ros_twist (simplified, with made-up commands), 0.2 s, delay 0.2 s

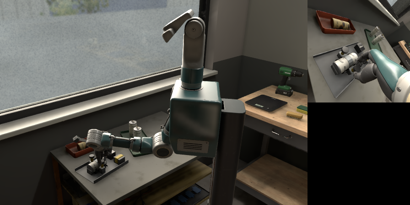R 498 -290 899, 0 -1 -100, -4 -100 1, 23, tips 15 28 124, 24 66 125, 7 66 125, -10 43 56, -22 42 51. Base. Camera 31 973 1800, 14 -91 -39, -99 -16 1

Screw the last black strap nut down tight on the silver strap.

twist: {linear: {x: -0.001, y: -0.001, z: 0.004}, angular: {x: 0.00, y: 0.00, z: 1.44}}
gripper: {position: 0.034}
thumb: {thumb_x: 0.000, thumb_y: -0.023, thumb_z: 0.001}
index: {index_x: 0.000, index_y: 0.020, index_z: 0.001}
middle: {middle_x: 0.000, middle_y: 0.026, middle_z: 0.001}
ring: {ring_x: 0.001, ring_y: -0.007, ring_z: 0.011}
little: {little_x: -0.002, little_y: -0.005, little_z: 0.015}
cmd_vel: {linear: {x: 0.000, y: 0.000}, angular: {z: 0.00}}
